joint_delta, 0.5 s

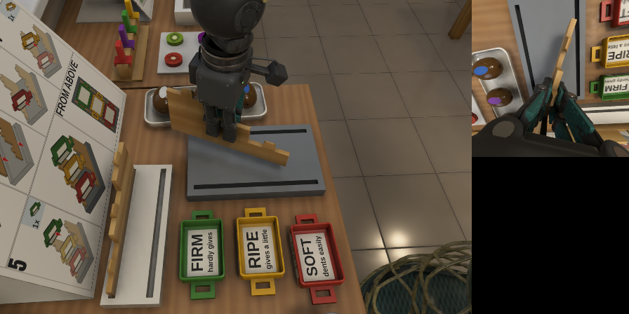R joints 151 23 29 113 -42 -56 55, 666 -151 880, 4 -2 -100, 20 98 -1, 7. Torso joints 394. Base. Camera 594 229 1339, 7 -57 -82, -99 -15 2

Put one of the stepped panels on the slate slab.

R510575505541431478324493 B500500500
